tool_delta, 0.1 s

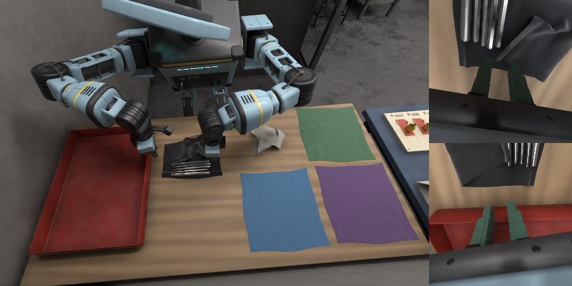R -246 650 352, 0 100 1, 25 1 -97, 20. L -31 702 358, 0 100 0, -1 0 100, 24. Base. Camera 1597, -3 86 51, 100 4 0

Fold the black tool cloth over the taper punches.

R497500500500500507500 L500499517500500496500 B500500500
